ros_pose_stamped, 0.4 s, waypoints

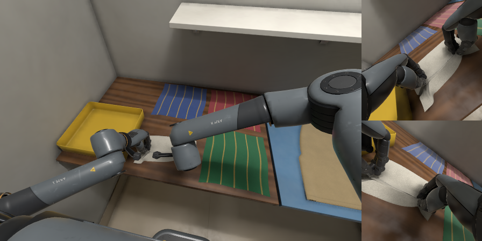R 440 83 17, -2 11 -99, 100 2 -1, 0, tips 18 43 121, 24 57 125, 6 54 122, -14 43 56. L 426 225 33, -1 -11 -99, -99 14 -1, 0, tips 17 -45 123, 24 -56 126, 6 -54 123, -13 -41 61. Base. Head 11 50. Camera 125 15 627, 62 13 -77, 20 -98 0
right_pose: {position: {x: 0.4397, y: 0.0828, z: 0.0166}, orientation: {x: -0.698, y: -0.714, z: -0.033, w: 0.044}}
right_gripper: {position: 0.0000}
right_thumb: {thumb_x: 0.0175, thumb_y: 0.0432, thumb_z: 0.1210}
right_index: {index_x: 0.0244, index_y: 0.0567, index_z: 0.1247}
right_middle: {middle_x: 0.0056, middle_y: 0.0543, middle_z: 0.1224}
right_ring: {ring_x: -0.0135, ring_y: 0.0426, ring_z: 0.0564}
left_pose: {position: {x: 0.4264, y: 0.2247, z: 0.0329}, orientation: {x: 0.656, y: -0.753, z: 0.039, w: 0.037}}
left_gripper: {position: 0.0000}
left_thumb: {thumb_x: 0.0165, thumb_y: -0.0447, thumb_z: 0.1228}
left_index: {index_x: 0.0242, index_y: -0.0557, index_z: 0.1255}
left_middle: {middle_x: 0.0056, middle_y: -0.0544, middle_z: 0.1233}
left_ring: {ring_x: -0.0133, ring_y: -0.0406, ring_z: 0.0613}
base: {forward: 0.0000, left: 0.0000, turn_left: 0.000}
head: {pan: 0.199, tilt: 0.880}

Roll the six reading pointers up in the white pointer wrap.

right_pose: {position: {x: 0.4399, y: 0.0823, z: 0.0148}, orientation: {x: -0.698, y: -0.714, z: -0.033, w: 0.044}}
right_thumb: {thumb_x: 0.0196, thumb_y: 0.0611, thumb_z: 0.1129}
right_index: {index_x: 0.0234, index_y: 0.0430, index_z: 0.1195}
right_middle: {middle_x: 0.0056, middle_y: 0.0475, middle_z: 0.1192}
right_ring: {ring_x: -0.0133, ring_y: 0.0419, ring_z: 0.0570}
left_pose: {position: {x: 0.4177, y: 0.2296, z: 0.0341}, orientation: {x: 0.565, y: -0.825, z: 0.026, w: 0.026}}
left_gripper: {position: 0.0434}
left_thumb: {thumb_x: 0.0173, thumb_y: -0.0167, thumb_z: 0.1241}
left_index: {index_x: 0.0263, index_y: -0.0765, index_z: 0.1246}
left_middle: {middle_x: 0.0056, middle_y: -0.0773, middle_z: 0.1245}
left_ring: {ring_x: -0.0132, ring_y: -0.0403, ring_z: 0.0665}
base: {forward: -0.0001, left: 0.0000, turn_left: 0.000}
